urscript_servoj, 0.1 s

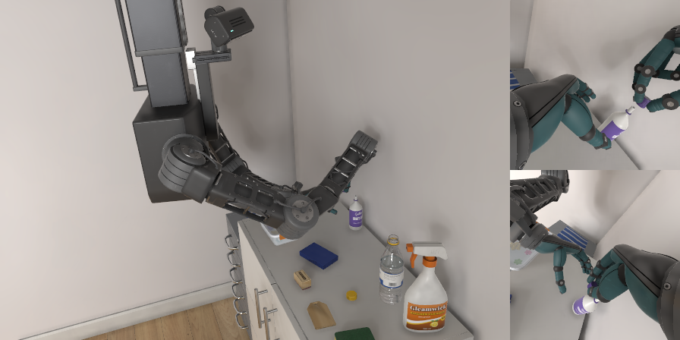R joints 58 11 -54 77 79 -83 -50, 527 55 178, 0 -1 -100, -21 98 -2, 5, tips 14 34 124, 24 55 126, 6 55 125, -10 43 56. L joints 14 22 -60 110 -46 -91 156, 499 90 94, 86 -23 -46, -26 -97 0, 86, tips 15 3 124, 21 -97 126, 4 -98 125, -12 -98 122. Torso joints 460. Base. Camera 231 -1313 955, 0 90 -44, 100 -4 -9
servoj([1.0075, 0.1963, -0.9506, 1.3419, 1.3835, -1.4492, -0.8773]) # right
rq_move(240) # right
set_thumb([0.014, 0.034, 0.124]) # right
set_index([0.024, 0.055, 0.126]) # right
set_middle([0.006, 0.055, 0.125]) # right
set_ring([-0.010, 0.043, 0.056]) # right
servoj([0.2395, 0.3852, -1.0555, 1.9213, -0.7974, -1.5884, 2.7208]) # left
rq_move(26) # left
set_thumb([0.015, 0.003, 0.124]) # left
set_index([0.021, -0.097, 0.126]) # left
set_middle([0.004, -0.098, 0.125]) # left
set_ring([-0.012, -0.098, 0.122]) # left
set_torso([0.460])
set_base([0.000, 0.000, 0.0000])

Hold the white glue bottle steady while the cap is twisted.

servoj([1.0076, 0.1855, -0.9560, 1.3123, 1.3956, -1.4578, -0.9308]) # right
rq_move(255) # right
set_thumb([0.015, 0.047, 0.120]) # right
set_index([0.022, 0.049, 0.123]) # right
set_middle([0.006, 0.048, 0.122]) # right
servoj([0.2397, 0.3856, -1.0552, 1.9218, -0.7965, -1.5876, 2.7205]) # left
rq_move(27) # left
set_index([0.021, -0.098, 0.126]) # left
set_base([0.000, 0.000, 0.0003])
